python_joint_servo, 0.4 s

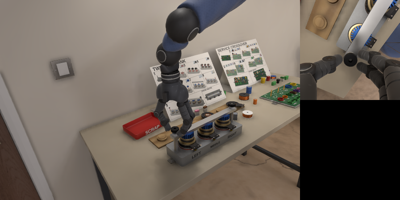R joints 128 1 -121 96 -56 35 -11, 718 155 1000, 0 0 -100, -96 -28 1, 31, tips 0 -28 176, 15 26 178, -15 26 178. Torso joints 581. Base. Camera 296 594 1382, 71 -58 -40, -66 -74 -11
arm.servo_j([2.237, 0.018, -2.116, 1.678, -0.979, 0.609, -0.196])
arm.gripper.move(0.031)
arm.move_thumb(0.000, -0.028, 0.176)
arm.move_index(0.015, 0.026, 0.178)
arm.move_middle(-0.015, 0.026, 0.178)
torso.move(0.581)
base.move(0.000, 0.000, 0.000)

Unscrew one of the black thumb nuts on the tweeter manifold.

arm.servo_j([2.236, 0.018, -2.117, 1.679, -0.977, 0.608, -0.204])
arm.gripper.move(0.003)
arm.move_thumb(0.000, 0.001, 0.165)
arm.move_index(0.015, 0.003, 0.171)
arm.move_middle(-0.015, 0.004, 0.170)
